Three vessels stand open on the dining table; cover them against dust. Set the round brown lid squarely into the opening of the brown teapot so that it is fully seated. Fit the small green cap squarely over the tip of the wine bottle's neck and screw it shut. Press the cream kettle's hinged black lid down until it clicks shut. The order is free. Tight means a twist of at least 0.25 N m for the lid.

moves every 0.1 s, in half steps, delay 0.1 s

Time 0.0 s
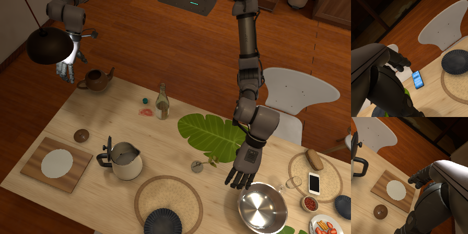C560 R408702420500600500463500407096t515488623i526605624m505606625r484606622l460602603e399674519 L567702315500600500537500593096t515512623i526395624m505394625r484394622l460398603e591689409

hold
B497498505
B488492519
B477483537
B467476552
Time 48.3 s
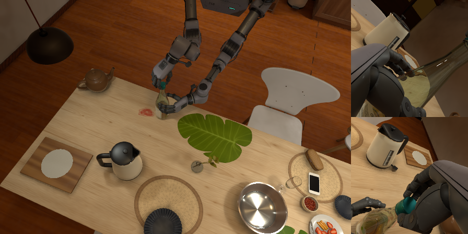C560 R500738435500600500422500438032t515524624i523570626m505572626r488564622l468566610e540733515 L501774434405510531531501595065t515495624i524417626m505413626r485408622l463411609e595743507

R500434500t500490500i501513499m500510500r499511500l497512500 L515490495t500506500i501490500m500490500r499491500l498493498
R498424499i501507499m500506499r499511500l498509499 L530482490t500507500i501490500m500490499r499492500l498492497
R500434500i500502500m500501500 L547474485t500508500i501491500m500489499r499494500l498492497
R502454501 L558468483t500506500i501493500m500493500
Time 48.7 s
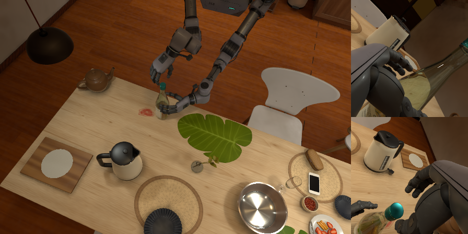C560 R500723435500600500421500438053t515513624i524582625m505582625r486580622l465580609e538724511 L507770432405510531531501595090t515505624i525402626m505399625r484396622l461401605e597748510

R503474499 L566462478m500498500r500498500l500499499
Ri500499500m500499500 L565458475
R500500500 L554464478m500502500l500500501
L537476483m500502500
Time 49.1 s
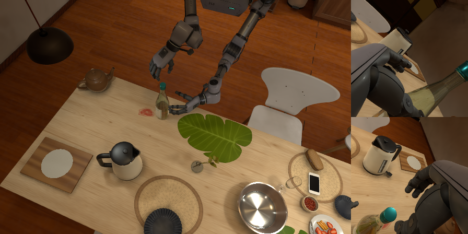C560 R500719434500600500421500438053t515513624i524581625m505581626r486581622l465581609e538722510 L520762427405510531531501595096t514508624i526399626m505397625r484394622l461402605e603753511

L517488492
Lr500501500
Lr500502500l500501501
Lr500503500
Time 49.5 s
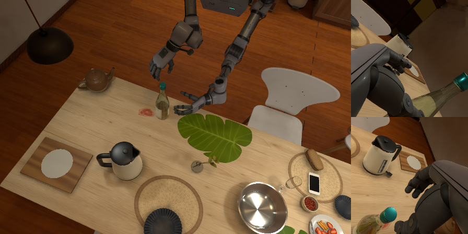C560 R500720435500600500421500438053t515513624i524580625m505580626r486581622l465581609e538722510 L522760426405510531531501595095t514508624i525399626m505398625r484395622l461401605e605753511

Lr500503500l500500501
Ll500499499
Lr500501500
hold
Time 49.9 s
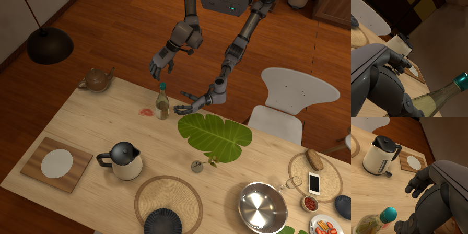C560 R500720435500600500421500438053t515513624i524580625m505580626r486581622l465581609e538722510 L522760426405510531531501595095t514508624i525399626m505398625r484398622l461403606e605753511

hold
hold
hold
hold
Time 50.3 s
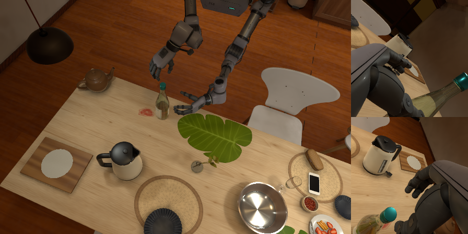C560 R500720435500600500421500438053t515513624i524580625m505580626r486581622l465581609e538722510 L522760426405510531531501595095t514508624i525399626m505398625r484398622l462404606e605753511

hold
hold
hold
hold
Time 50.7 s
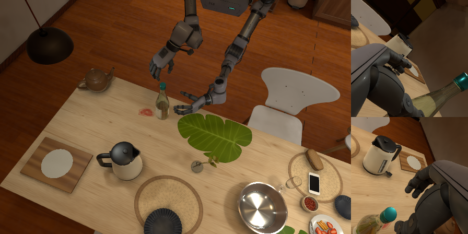C560 R500720435500600500421500438053t515513624i524580625m505580626r486581622l465581609e538722510 L522760426405510531531501595095t514508624i525399626m505398625r484398622l462404606e605753511

done
